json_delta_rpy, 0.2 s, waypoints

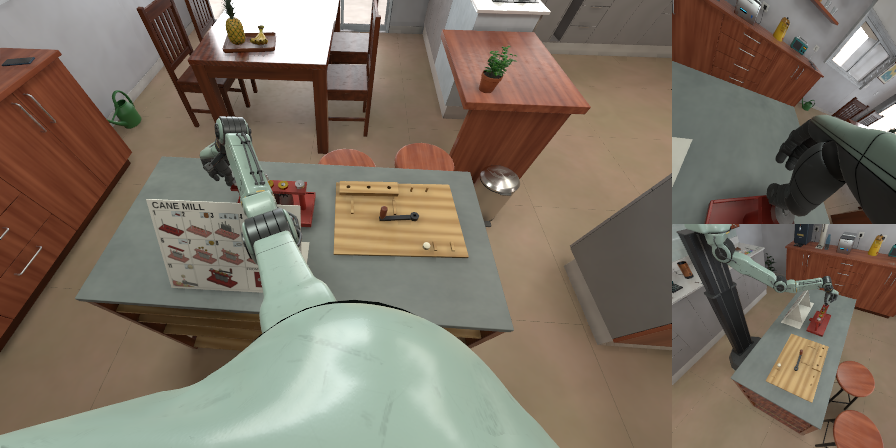R 670 512 159, 0 0 -100, 41 91 0, 33, tips 22 30 148, 31 82 150, 8 83 150, -13 49 79. Base. Head 11 56. Camera 98 15 849, 55 11 -83, 19 -98 0

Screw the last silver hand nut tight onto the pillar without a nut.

{"arm": {"position": {"x": 11.5, "y": -2.2, "z": -0.2}, "rotation": {"roll": 0.1, "pitch": -0.5, "yaw": 1.0}, "grip": 0.30, "thumb": {"thumb_x": -11.5, "thumb_y": -0.9, "thumb_z": -0.9}, "index": {"index_x": 0.0, "index_y": 0.1, "index_z": 0.0}, "middle": {"middle_x": -0.5, "middle_y": 0.2, "middle_z": -0.5}, "ring": {"ring_x": 0.0, "ring_y": 0.1, "ring_z": -0.2}}, "base": {"forward": -0.1, "left": 0.0, "turn_left": 0.0}}
